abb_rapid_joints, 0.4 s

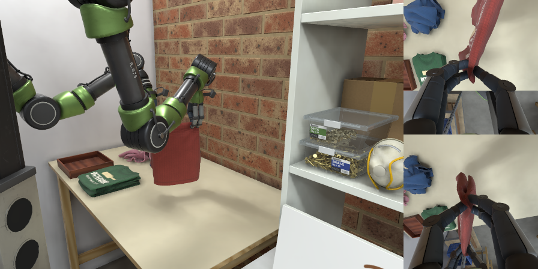R joints 20 12 111 36 -94 134, 551 -321 312, 7 3 -100, -79 -60 -8, 0, tips 0 -14 144, 12 3 146, -12 3 146. L joints -40 26 91 37 -107 89, 485 -184 311, 25 -11 -96, -75 -65 -12, 2, tips 0 10 145, 12 -10 146, -12 -8 146. Torso joints 789. Base. Camera -552 -565 587, 95 18 -27, 19 -98 0
T_ROB_R: MoveAbsJ [20.5,12.2,111.5,35.7,-94.1,134.3], vmax, fine, tool0;
T_ROB_R: g_MoveTo 0.0;
T_ROB_R: Set_thumb [0.0,-14.0,143.9];
T_ROB_R: Set_index [11.5,2.9,146.1];
T_ROB_R: Set_middle [-11.5,2.9,146.4];
T_ROB_L: MoveAbsJ [-39.9,26.1,91.4,36.6,-106.8,89.2], vmax, fine, tool0;
T_ROB_L: g_MoveTo 2.4;
T_ROB_L: Set_thumb [0.0,10.5,144.6];
T_ROB_L: Set_index [11.5,-10.1,145.9];
T_ROB_L: Set_middle [-11.5,-7.9,146.1];
Set_torso [789.0];
Set_base [0.0,0.0,0.0];

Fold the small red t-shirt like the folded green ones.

T_ROB_R: MoveAbsJ [22.9,4.7,121.6,28.7,-92.6,145.0], vmax, fine, tool0;
T_ROB_R: Set_thumb [0.0,15.6,126.7];
T_ROB_R: Set_index [11.5,-21.1,131.7];
T_ROB_R: Set_middle [-11.5,-21.8,131.2];
T_ROB_L: MoveAbsJ [-43.1,22.0,97.7,29.5,-110.2,72.9], vmax, fine, tool0;
T_ROB_L: g_MoveTo 0.0;
T_ROB_L: Set_thumb [0.0,-19.8,125.7];
T_ROB_L: Set_index [11.5,13.1,134.3];
T_ROB_L: Set_middle [-11.5,16.2,132.9];
